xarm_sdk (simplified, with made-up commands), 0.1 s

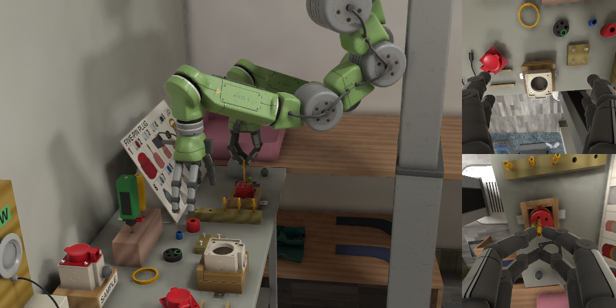R 369 -39 928, 0 0 -100, 100 0 0, 4, tips 18 -9 147, 18 11 146, -18 6 146, -18 -6 146. L 376 374 1007, 0 0 -100, 0 -100 0, 126, tips 18 74 147, 18 -74 147, -18 -74 147, -18 74 147. Base. Camera -68 1493 1582, 28 -89 -37, -96 -28 -4
right.set_servo_cartesian([368.7, -39.3, 928.0, 179.8, 0.0, 90.0])
right.set_gripper_position(24)
right.move_thumb(18.5, -8.6, 146.7)
right.move_index(18.4, 11.1, 146.5)
right.move_middle(-18.4, 5.9, 145.5)
right.move_ring(-18.4, -5.9, 145.5)
left.set_servo_cartesian([376.2, 374.0, 1007.2, 180.0, 0.1, 0.0])
left.set_gripper_position(850)
left.move_thumb(18.4, 74.0, 146.6)
left.move_index(18.4, -74.1, 146.5)
left.move_middle(-18.4, -74.1, 146.5)
left.move_ring(-18.4, 74.1, 146.5)
base.move(0.0, 0.0, 0.0)

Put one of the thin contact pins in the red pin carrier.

right.set_servo_cartesian([367.7, -38.5, 915.5, 179.8, 0.0, 90.0])
right.set_gripper_position(0)
right.move_thumb(18.4, -0.9, 143.6)
right.move_index(18.4, 0.6, 142.0)
right.move_middle(-18.4, -1.8, 141.9)
right.move_ring(-18.4, 1.8, 141.9)
left.set_servo_cartesian([376.1, 374.0, 1007.3, 179.9, 0.2, 0.0])
base.move(-0.1, -0.1, 0.0)
